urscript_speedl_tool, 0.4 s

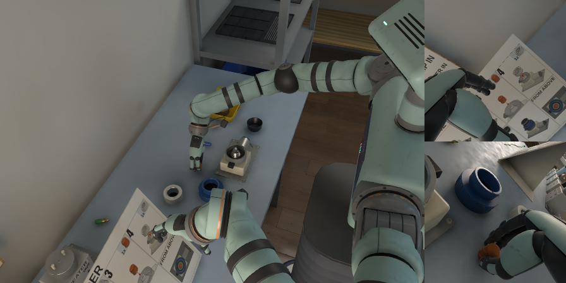R -84 971 813, 0 100 0, -32 0 -95, 13, tips 12 27 104, 20 52 105, 5 54 105. L -84 682 368, 0 100 0, 93 0 -37, 81, tips 13 10 103, 18 -89 104, 3 -90 105. Base. Camera 990, -3 73 69, 100 4 0

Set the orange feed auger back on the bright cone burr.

speedl(in_tool([0.003, -0.002, -0.066, 0.01, -0.02, -0.55]), a=5) # right
rq_move(254) # right
set_thumb([0.000, 0.000, 0.000]) # right
set_index([0.000, 0.000, 0.000]) # right
set_middle([0.000, 0.000, 0.000]) # right
speedl(in_tool([0.000, 0.000, 0.000, 0.00, 0.00, 0.00]), a=5) # left
rq_move(0) # left
set_thumb([0.000, 0.000, 0.000]) # left
set_index([0.000, 0.000, 0.000]) # left
set_middle([0.000, 0.000, 0.000]) # left
set_base([0.000, 0.000, 0.000])
